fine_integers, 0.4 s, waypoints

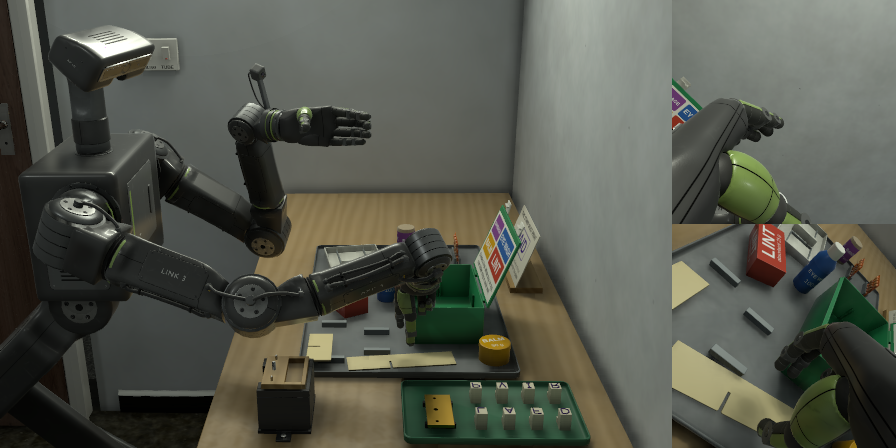R 593 -98 69, 1 0 -100, -10 99 0, 50, tips 15 14 124, 23 79 125, 6 79 125, -10 40 66, -22 39 60. L 465 5 429, 42 -90 8, -91 -42 0, 96, tips 15 12 123, 21 -106 124, 4 -106 125, -13 -107 122, -28 -104 102. Base. Camera 517 -1423 778, -4 93 -35, 100 3 -2
59326,-9793,6905,-1587,31304,31,4965,1509,1449,12443,2348,7879,12548,623,7949,12500,-980,4011,6609,-2153,3903,5984,46520,547,42903,14449,-9251,15759,9600,1501,1195,12310,2111,-10564,12424,398,-10617,12530,-1256,-10691,12154,-2815,-10436,10223,0,0,0

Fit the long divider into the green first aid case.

59258,-9836,1753,-1574,31377,-82,4883,1529,1462,12442,2346,7900,12550,654,7946,12495,-982,4015,6582,-2116,3908,6015,46503,538,42882,14442,-9254,15768,9600,1499,1195,12310,2112,-10562,12425,398,-10616,12531,-1257,-10692,12153,-2816,-10435,10223,-2,1,1
